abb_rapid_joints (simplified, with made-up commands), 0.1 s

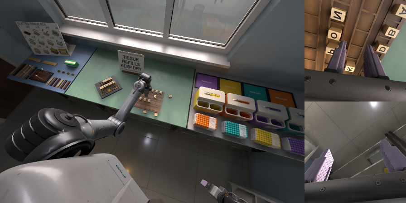R joints 8 71 -40 118 -71 -31 121, 280 -369 887, 0 0 -100, 0 100 0, 94. L joints 10 3 17 87 -3 -97 -69, 473 380 865, 0 1 -100, 81 58 1, 36. Torso joints 543. Base. Head 45 66. Camera 202 42 1653, 29 29 -91, 71 -71 0
T_ROB_R: MoveAbsJ [8.4,70.8,-40.4,117.9,-70.6,-31.4,120.8], v10, fine, tool0;
T_ROB_R: g_MoveTo 94.0;
T_ROB_L: MoveAbsJ [9.6,3.0,17.4,87.5,-3.0,-97.4,-69.0], v10, fine, tool0;
T_ROB_L: g_MoveTo 35.9;
Set_torso [542.7];
Set_base [0.0,0.0,0.0];
Set_head [45.0,66.0];

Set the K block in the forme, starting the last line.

T_ROB_L: MoveAbsJ [12.7,2.4,12.7,83.7,-3.8,-96.2,-68.0], v300, fine, tool0;
Set_head [44.9,66.0];
